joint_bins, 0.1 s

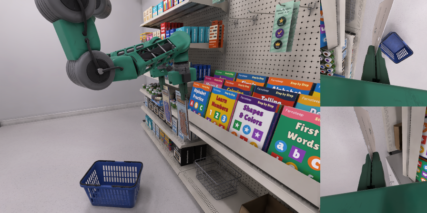R joints -23 -47 46 107 134 125 69, 292 -125 918, 10 0 -99, 99 0 10, 0. L joints -23 -50 51 103 135 123 70, 293 124 918, 10 0 -99, -99 0 -10, 0. Torso joints 384. Base. Camera -80 -784 1137, 34 89 -30, 93 -37 -3

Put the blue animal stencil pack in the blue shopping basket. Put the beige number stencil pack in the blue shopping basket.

127 128 128 128 128 128 129 0 129 127 128 129 128 128 127 0 128 127 130 130
